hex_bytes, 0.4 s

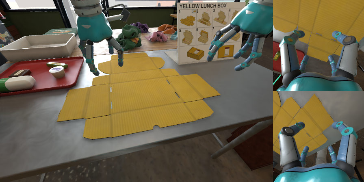R 272 138 313, -10 99 14, 26 16 -95, 93, tips 0 -53 123, 53 0 123, 0 53 123, -53 0 123. L -102 152 312, 2 99 17, 97 2 -25, 94, tips 0 53 123, 54 0 123, 0 -54 123, -54 0 123. Base. Head 0 42. Camera 291, 0 67 74, 100 0 0

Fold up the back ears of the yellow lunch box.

7DE68493688480A23462A80084C8007B68007FF8007B67FF84A8007FF8446EB8E38178838CD6878007C280078F8007FF8008717FF8718007FF800800800800800
